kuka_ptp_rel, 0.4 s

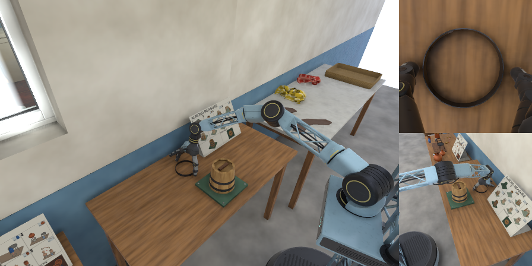R joints 29 78 45 58 -31 52 19, 957 -65 27, 12 31 -94, 96 -29 3, 152, tips 0 -89 176, 30 125 157, 0 87 178, -30 123 159. Torso joints 558. Base. Camera 339 910 1130, 38 -71 -59, -88 -48 2

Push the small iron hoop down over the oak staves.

PTP_REL {A1 -0.19, A2 0.49, A3 -0.20, A4 -0.34, A5 0.03, A6 -0.21, A7 -0.18}
GRIP(127.0)
SET_thumb({thumb_x 0.0, thumb_y 13.6, thumb_z -0.1})
SET_middle({middle_x 0.0, middle_y -13.1, middle_z 0.2})
